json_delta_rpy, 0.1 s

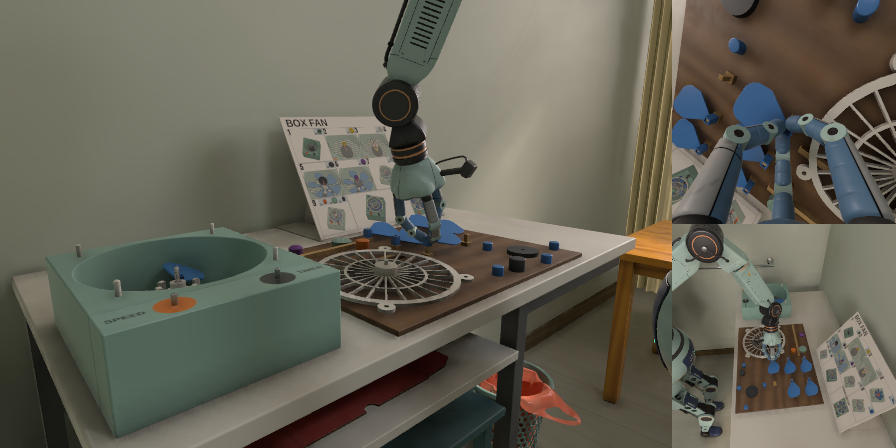R 476 -66 52, -1 -35 -94, 2 94 -35, 6, tips 0 -7 145, 11 5 146, -12 5 146. Base. Camera -43 586 255, 75 -62 -22, -64 -77 -2

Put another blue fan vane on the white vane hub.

{"arm": {"position": {"x": 0.1, "y": 0.0, "z": 6.0}, "grip": 0.00}}
